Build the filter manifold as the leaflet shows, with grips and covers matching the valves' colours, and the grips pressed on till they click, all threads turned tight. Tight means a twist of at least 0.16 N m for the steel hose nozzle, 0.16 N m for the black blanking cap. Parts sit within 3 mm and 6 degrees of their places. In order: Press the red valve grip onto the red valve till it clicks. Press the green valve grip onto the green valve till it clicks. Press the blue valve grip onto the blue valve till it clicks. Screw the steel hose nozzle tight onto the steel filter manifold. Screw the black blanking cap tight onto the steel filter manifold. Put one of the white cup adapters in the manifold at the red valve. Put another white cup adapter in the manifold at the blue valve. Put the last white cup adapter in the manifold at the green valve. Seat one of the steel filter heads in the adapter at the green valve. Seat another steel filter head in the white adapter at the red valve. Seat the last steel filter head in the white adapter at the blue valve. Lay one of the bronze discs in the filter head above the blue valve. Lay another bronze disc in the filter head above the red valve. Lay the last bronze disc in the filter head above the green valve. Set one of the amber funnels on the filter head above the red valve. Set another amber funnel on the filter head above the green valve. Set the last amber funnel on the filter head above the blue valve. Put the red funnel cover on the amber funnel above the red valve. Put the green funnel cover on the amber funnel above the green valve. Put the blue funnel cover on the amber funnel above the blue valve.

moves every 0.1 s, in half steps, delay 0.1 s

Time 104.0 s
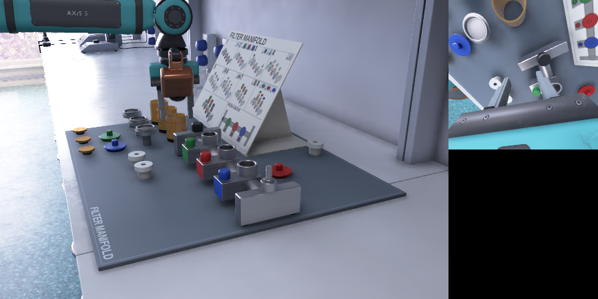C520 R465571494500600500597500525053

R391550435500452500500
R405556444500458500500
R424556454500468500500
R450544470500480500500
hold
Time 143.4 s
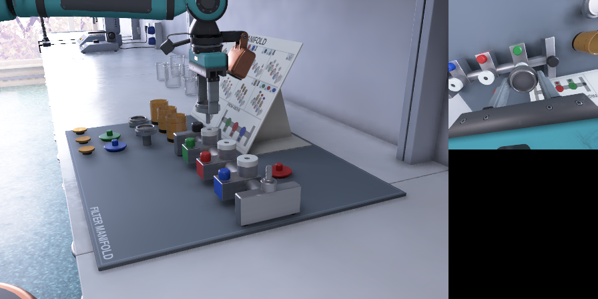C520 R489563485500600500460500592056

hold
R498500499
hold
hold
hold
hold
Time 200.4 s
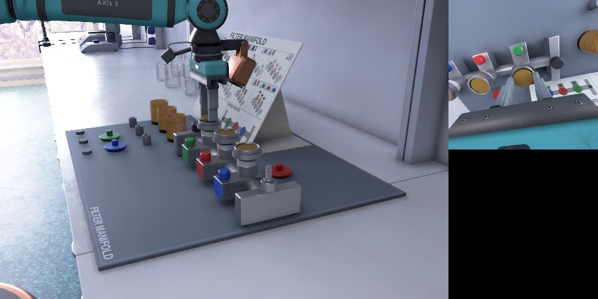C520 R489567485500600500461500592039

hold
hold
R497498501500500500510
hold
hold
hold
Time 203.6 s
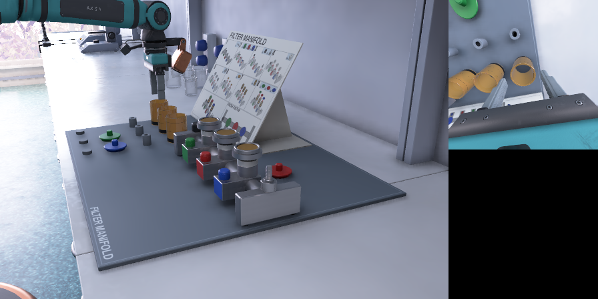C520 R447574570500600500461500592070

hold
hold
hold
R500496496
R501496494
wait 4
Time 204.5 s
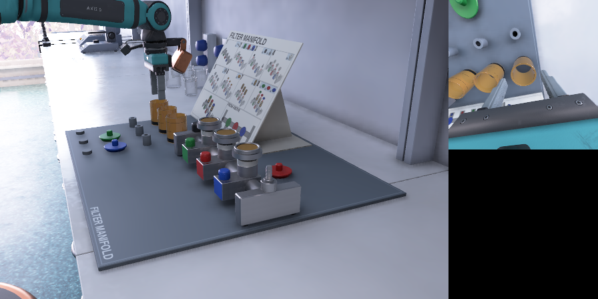C520 R447574570500600500461500592070

R501518498
R501536498
R501552498
R500550500
R499536497
hold
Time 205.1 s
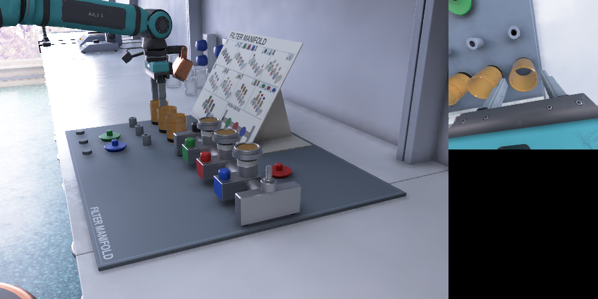C520 R447581570500600500461500592070

hold
hold
hold
R498498499500500500478
hold
hold
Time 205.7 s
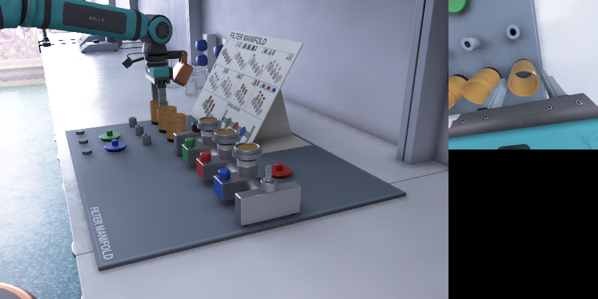C520 R447583570500600500461500592056

hold
R499488497
R499474497
R499468497
R499472497
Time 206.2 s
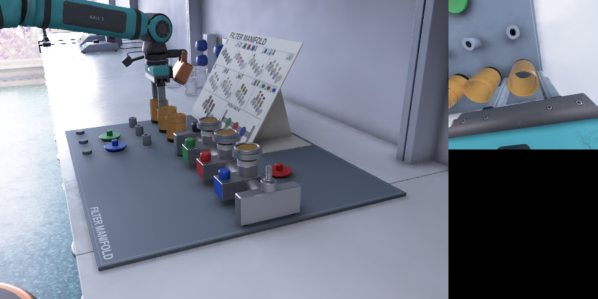C520 R447581570500600500461500592056

hold
hold
hold
hold
R500468496
R501436492
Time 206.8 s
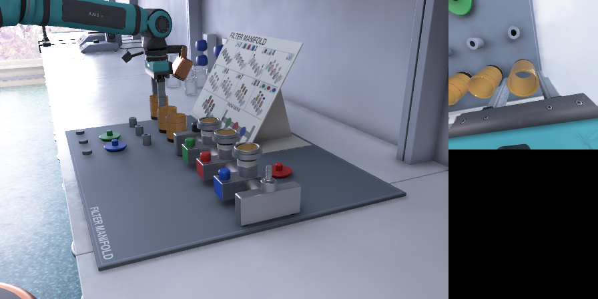C520 R447579570500600499461500592056

R506398481
R512378466
R522374449
R529378432
R539392414
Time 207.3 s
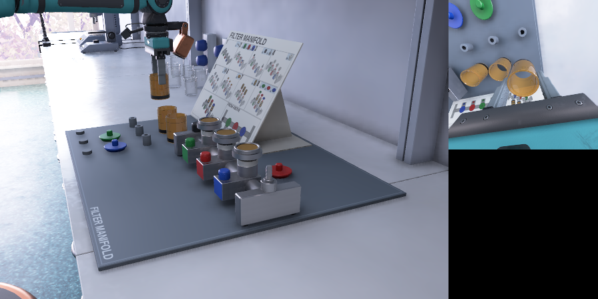C520 R450557564500600500461500592056

R545404400
R551422387
R554436379
R558452375
R559462371
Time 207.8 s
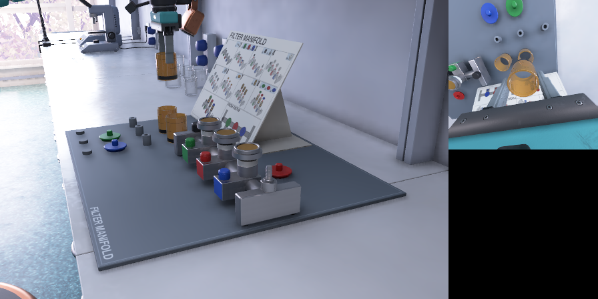C520 R461541540500600500461500592056

R560474369
R561480367
R561488367
R561494367
R561502367
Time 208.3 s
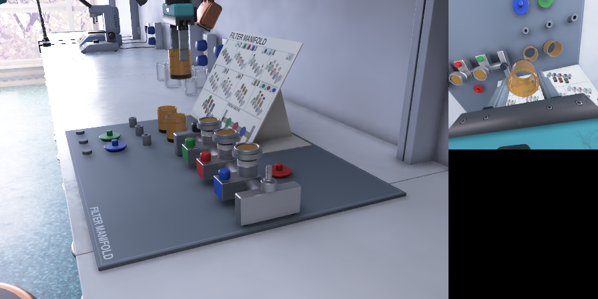C520 R474539514499600500461500592056

R561508367
R561514367
R560518369
R560522369
R559526371
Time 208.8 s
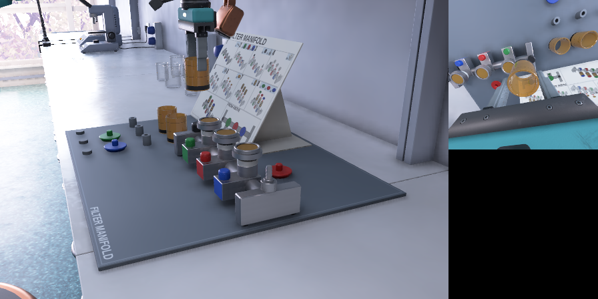C520 R486542489499600500461499592056

R560530371
R558536375
R555542382
R549544395
R534544425
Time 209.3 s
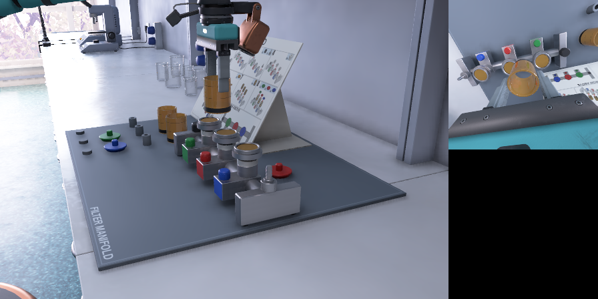C520 R497550465499600500461500592056

R519540456
R506526481
hold
hold
hold
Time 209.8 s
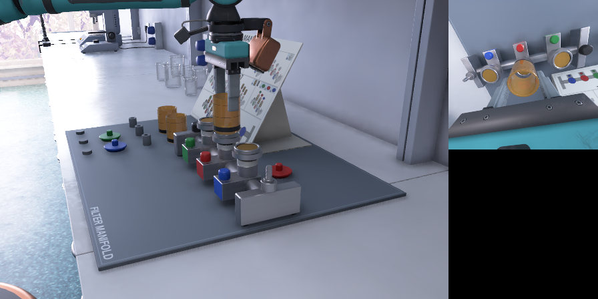C520 R499554461500600500461500592056

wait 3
R496496505
hold
R496496505
hold
hold
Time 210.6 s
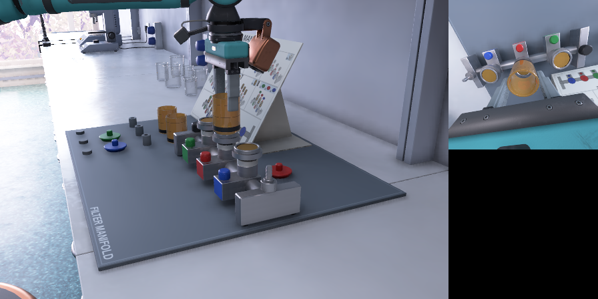C520 R499554462500600500461500592056

R497498503
R497504503
R497508503
R497510503
R497512503
R497512501
R497510501501500498500
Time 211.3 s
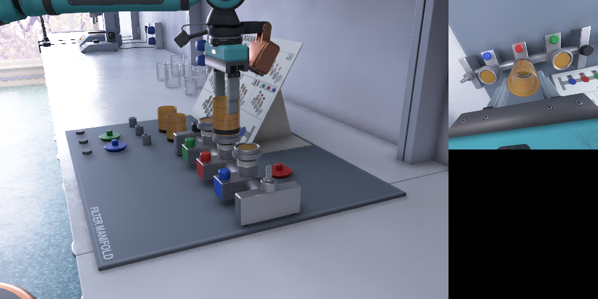C520 R499556462500600500461500592056

R497506501
hold
hold
hold
R497500501500500500510
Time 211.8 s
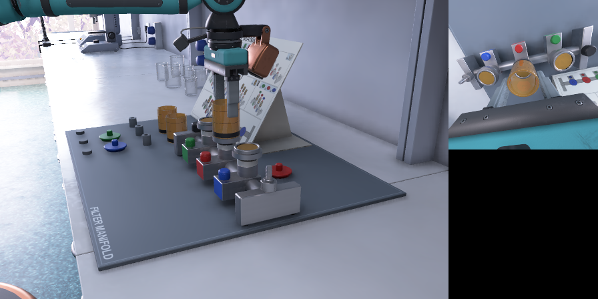C520 R499558462500600500461500592056

R497500501500500500509
hold
hold
R497486501
R497460501
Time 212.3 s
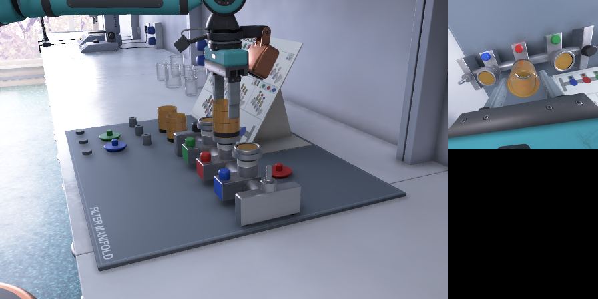C520 R499558462500600500461500592065

R495438507
R487426520
R476432546
R458452578
R446474605500500500505
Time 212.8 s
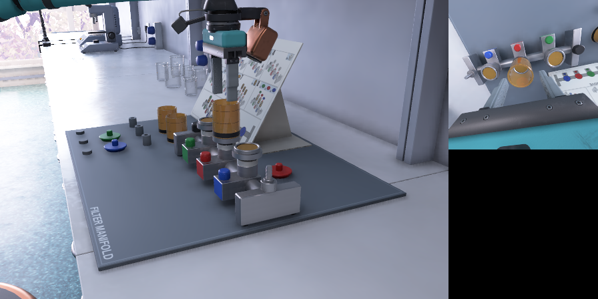C520 R497547466500600500461500592065

R437494621
R434508628
R433518630
R433526630
R434532628
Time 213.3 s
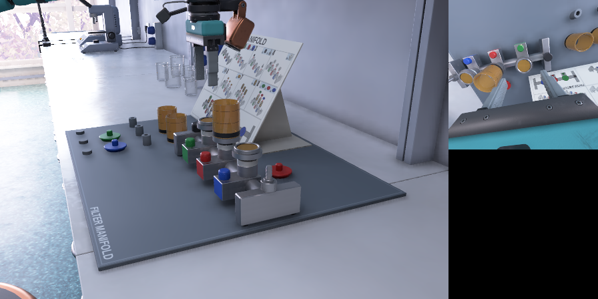C520 R485547489500600499460501592070

R435536627
R435540627
R435542627
R436544625
R436546623
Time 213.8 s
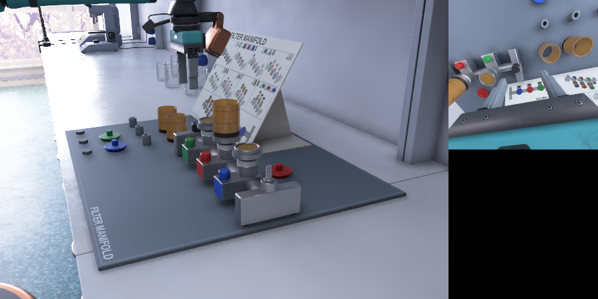C520 R472556517500600499460501592070

R436550623
R437552621
R438558619
R444560611
R453560595
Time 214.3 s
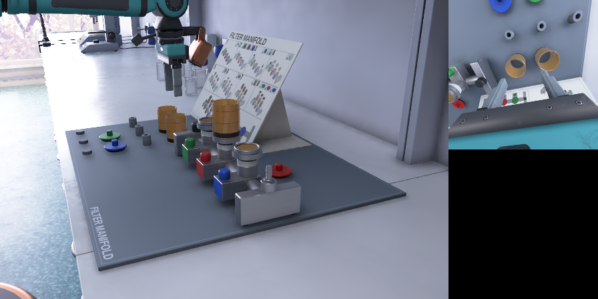C520 R461566538501600499461501592070

R464550569
R478534541
hold
hold
R498498499502500501500
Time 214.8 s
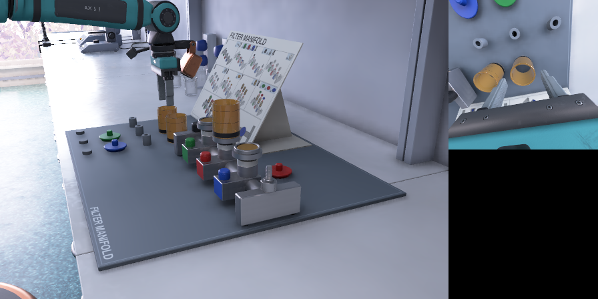C520 R455574550500600499460501592070

hold
hold
R500516496
R502534494
R502550494
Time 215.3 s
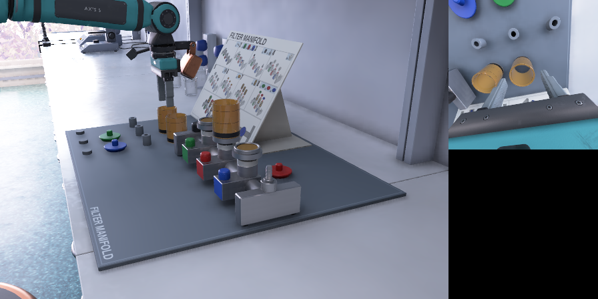C520 R455576550500600500460500592070

R502552496
R499536497
hold
hold
hold
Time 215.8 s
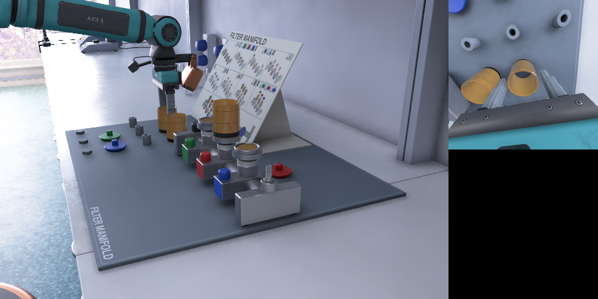C520 R456583549500600500460500592070

R498498499500500500478
hold
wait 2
R498496499
R498482499
R499470497500500500490
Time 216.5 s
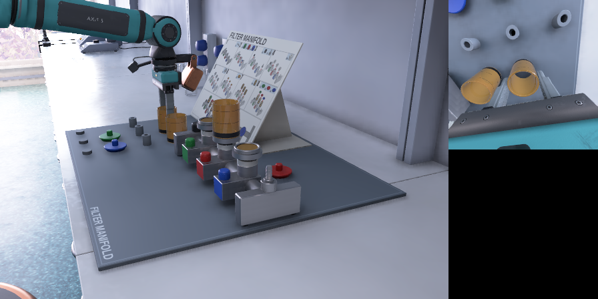C520 R456583549500600500460500592056

R499468497
hold
hold
hold
hold
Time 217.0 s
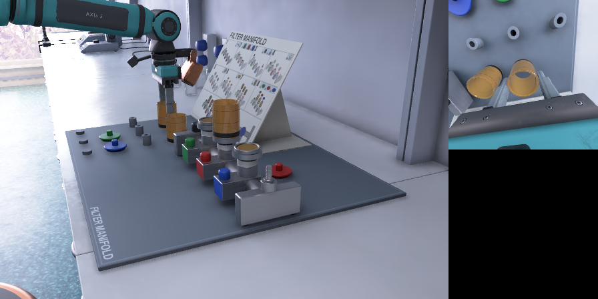C520 R456579549500600500460500592056

hold
hold
hold
hold
R500498496
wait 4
R500468496
R501438492
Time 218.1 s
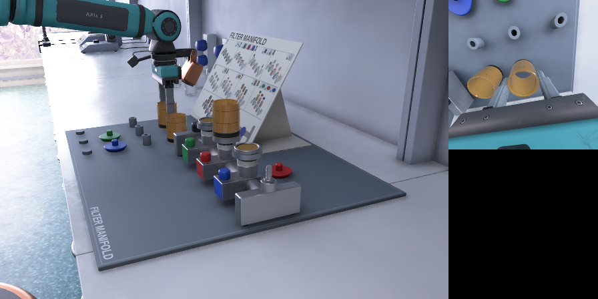C520 R456578549500600500460500592056

R507404483
R513384471
R522380453
R530384435
R541400415
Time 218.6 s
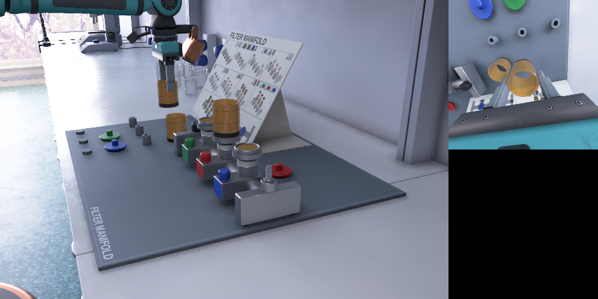C520 R459558543500600500460500592056

R548416403
R554434390
R557450383
R558464379
R560478376
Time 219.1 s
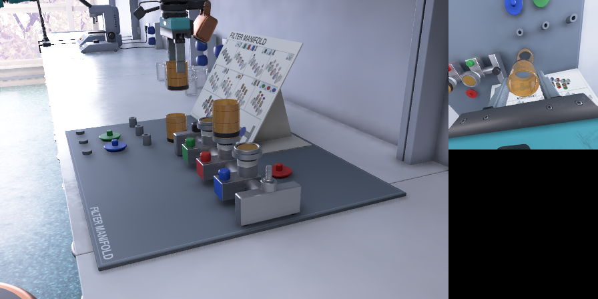C520 R471545520500600500460499592056

R560490376
R561500374
R562510376
R561520378
R556532385
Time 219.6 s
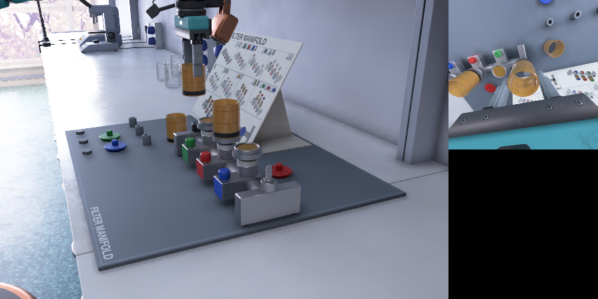C520 R482546498500600500460499592056

R550540399
R533542427
R518538458
R505526483
hold
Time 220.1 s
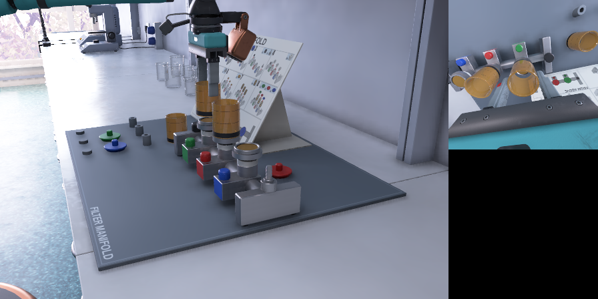C520 R489554484500600500460500592056

hold
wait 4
R497498503
hold
hold
hold
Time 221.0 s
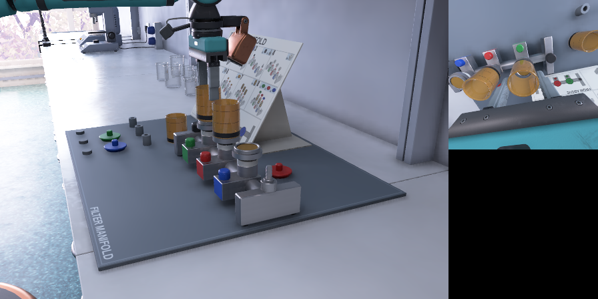C520 R489554484500600500460500592056

hold
R497498501
R499504502
R499508502
R499512502
R497512501
R497512501
R497510501
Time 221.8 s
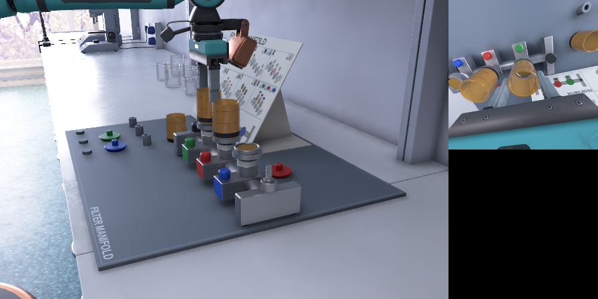C520 R489557485500600500460500592056

hold
hold
hold
R498500499500500500510
R498500499500500500509
